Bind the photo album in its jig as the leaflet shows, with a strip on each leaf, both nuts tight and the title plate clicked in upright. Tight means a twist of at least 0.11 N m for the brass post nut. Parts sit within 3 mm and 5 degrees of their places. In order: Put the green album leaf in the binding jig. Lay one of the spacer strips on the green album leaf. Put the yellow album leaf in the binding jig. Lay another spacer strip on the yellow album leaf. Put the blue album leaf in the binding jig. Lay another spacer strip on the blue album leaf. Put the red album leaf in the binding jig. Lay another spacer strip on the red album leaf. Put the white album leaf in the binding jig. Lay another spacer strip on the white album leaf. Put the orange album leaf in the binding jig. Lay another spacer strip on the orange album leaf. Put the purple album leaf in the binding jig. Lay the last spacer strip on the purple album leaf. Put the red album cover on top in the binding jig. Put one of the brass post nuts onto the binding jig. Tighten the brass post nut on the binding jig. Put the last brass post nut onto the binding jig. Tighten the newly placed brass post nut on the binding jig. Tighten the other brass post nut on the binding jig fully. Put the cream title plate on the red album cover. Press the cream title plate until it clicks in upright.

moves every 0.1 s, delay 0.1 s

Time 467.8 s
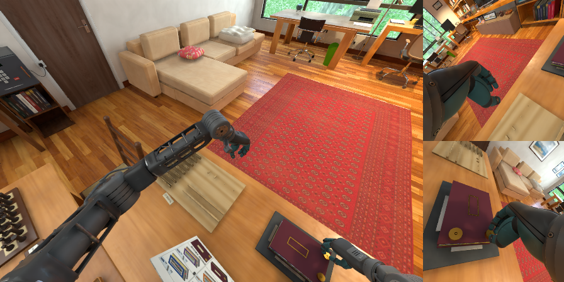C549 R610688273501600500463500593008t513538622i523561624m506560624r490543556e625595174 L527638353498600499409498458021t515471625i524436626m506435625r490459566e431615300

R497505500499471501500t501486502i500509501m500510502r500497507
R497505499500464500500t501484502r500499505
R498505498500455500500t500485502r500499505
R499505498499449500500t499484502r500500502
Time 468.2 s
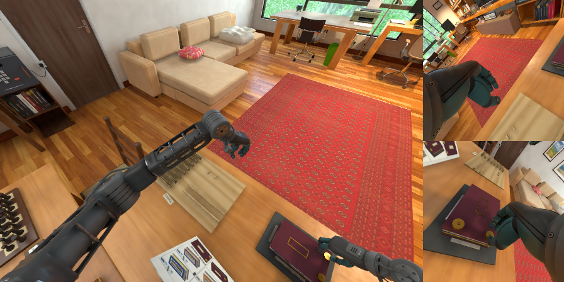C549 R609688273500600500430500572023t516532622i523570625m506570625r490540564e624600179 L527638353498600499409497458021t515471625i524436626m506435625r490459566e431615300

R498501501500447501500t500496501
R499499501500447501500t500503500
R499499500499446500500
R499500500499446499500t500504500
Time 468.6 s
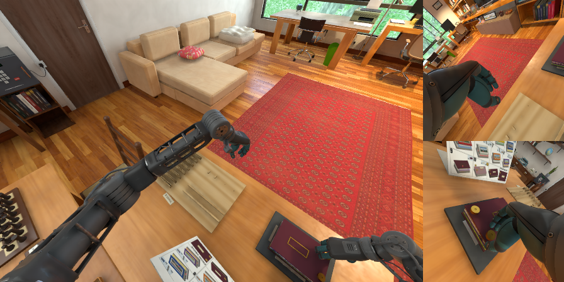C549 R609689273499600501400499506036t515519625i523570625m506571626r490540566e621607194 L527638353498600499409497458021t515471625i524436626m506435625r490459566e431614300

R499499501499447499500
R500499501499447500500
R500499501499446500500
R500500501500446499500
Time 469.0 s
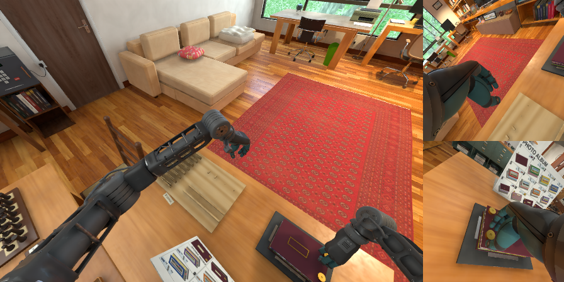C549 R609689273499600501424500435032t515523625i523570625m506571626r490540566e616609211 L527638353498600499409497458021t515471625i524436626m506435625r490459566e431614300

R499500500500447499500
R500500500499447499500
R500499501499447499500
R500499501500460499500
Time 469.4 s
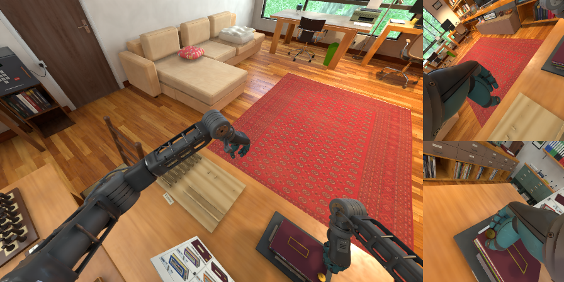C549 R609689273499600501490501400032t515523625i523570625m506571626r490540566e614608218 L527638353498600499409497458021t515471625i524436626m506435625r490459566e431614300

R500500499500481500500
hold
hold
R499500501
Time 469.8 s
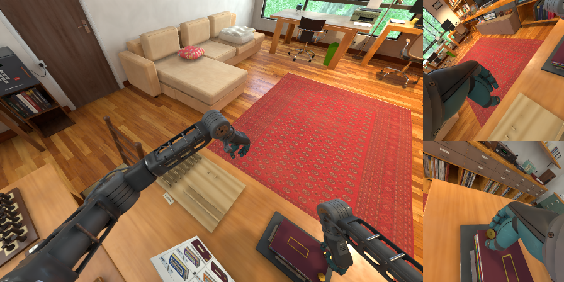C549 R609689273499600500527501404032t515523625i523570625m506571626r490540566e615606218 L527638353498600499409497458021t515471625i524436626m506435625r490459566e431614300

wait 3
R499500500
hold
hold
Rt500501500i500499500m500499500
